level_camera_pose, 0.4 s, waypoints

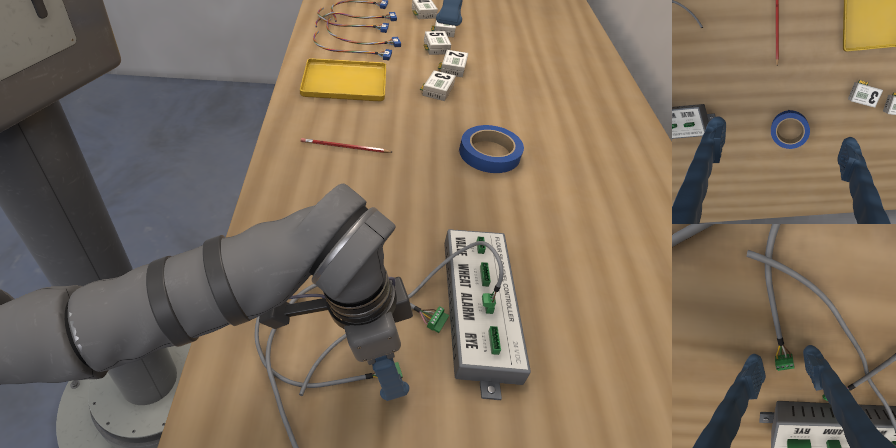R 70 568 306, 25 97 5, -20 0 98, 45. L 184 305 756, 0 100 0, 34 0 94, 124. Camera 1443, 1 72 69, 100 -1 0
R517642326525597505480500598045 L546576439500600500534500594124

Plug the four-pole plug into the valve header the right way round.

R517643326525597505480500598005
